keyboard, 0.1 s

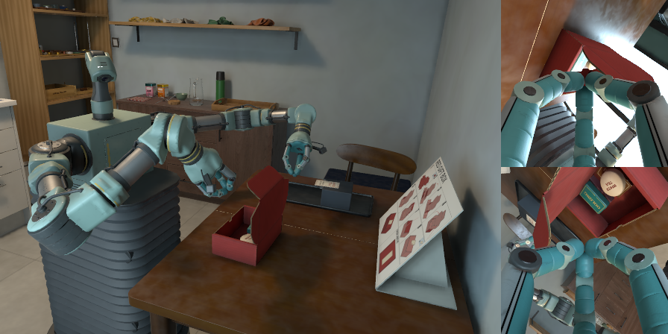R -52 379 885, 48 73 49, -87 33 36, 3, tips 0 -9 146, 8 4 147, -8 5 147. L 169 443 1188, -19 70 -69, 67 -42 -61, 3, tips 0 10 146, 8 -5 146, -8 -5 147. Base. Camera 620, 1 34 94, 100 -4 0

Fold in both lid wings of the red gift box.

R> d1 f5 s14 q3 l1 x1
